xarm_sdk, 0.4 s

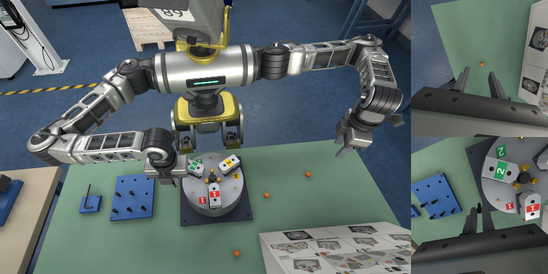R 334 -132 161, 0 -1 -100, 9 100 -1, 12. L 289 400 181, 0 0 -100, 93 -36 0, 42. Base. Camera 610 -21 757, -59 0 -81, 9 99 -6
right.set_servo_cartesian([334.1, -131.6, 160.9, -179.5, -0.1, 175.1])
right.set_gripper_position(93)
left.set_servo_cartesian([289.1, 400.1, 181.1, -179.8, -0.1, 68.7])
left.set_gripper_position(323)
base.move(0.0, 0.0, 0.0)

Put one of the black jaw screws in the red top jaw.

right.set_servo_cartesian([348.1, -69.0, 185.4, -179.8, -0.2, 210.0])
right.set_gripper_position(0)
left.set_servo_cartesian([289.1, 400.1, 181.2, -179.8, -0.1, 68.6])
base.move(-0.2, 0.0, 0.0)
